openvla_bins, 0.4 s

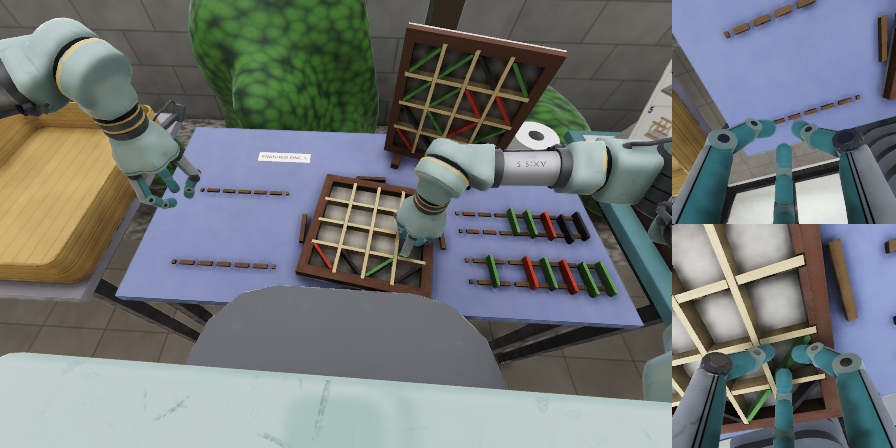R 164 39 640, -2 52 85, 53 73 -43, 22, tips 0 -20 147, 16 9 145, -16 9 145. L -299 -59 541, 0 54 84, 99 -12 7, 21, tips 0 18 147, 17 -9 147, -16 -9 147. Base. Camera 599, 0 -54 -84

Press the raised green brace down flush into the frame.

128 128 129 128 128 128 47 128 128 128 130 128 130 127 128 128 128 128 128 128 128 128 37 128 128 128 128 128 128 128 128 128 128 128 128
